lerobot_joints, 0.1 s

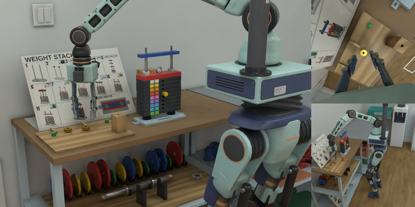R joints -35 61 15 75 -18 47 101, 461 422 67, 0 0 -100, -72 -69 0, 49. Torso joints 430. Base. Camera -852 1012 502, 79 -55 -27, -57 -82 0
{"j1.pos": -35.5, "j2.pos": 60.6, "j3.pos": 14.9, "j4.pos": 74.7, "j5.pos": -18.0, "j6.pos": 46.8, "j7.pos": 101.4, "grip.pos": 36, "t1.pos": 429.7, "forward.pos": 0.0, "left.pos": 0.0, "turn_left.pos": 0.0}

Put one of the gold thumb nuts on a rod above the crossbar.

{"j1.pos": -35.6, "j2.pos": 61.2, "j3.pos": 14.7, "j4.pos": 74.6, "j5.pos": -18.0, "j6.pos": 46.3, "j7.pos": 101.4, "grip.pos": 36, "t1.pos": 429.5, "forward.pos": 0.0, "left.pos": 0.0, "turn_left.pos": 0.0}
